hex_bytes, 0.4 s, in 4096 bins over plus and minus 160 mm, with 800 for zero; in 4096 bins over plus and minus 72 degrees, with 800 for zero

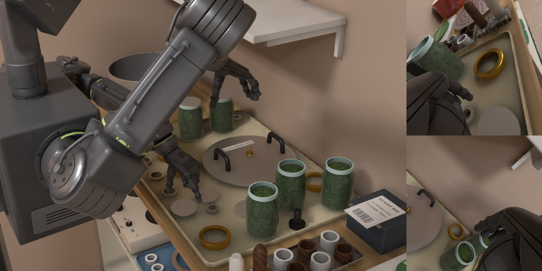R 48 527 1114, 0 100 0, 86 0 51, 81, tips 13 -10 103, 18 89 104, 3 90 105, -11 90 102, -24 88 86. L -71 774 1102, 0 100 1, -84 0 55, 53, tips 12 6 104, 12 -84 105, 5 -36 62, -8 -34 56, -18 -33 50. Base. Camera 832, -2 49 87, 100 3 0

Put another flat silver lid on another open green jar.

80080080080080080000080080080080080080080080080080080080080080080080B7FB94B80080080056C800800800800800800800800800800800800800800800800800800
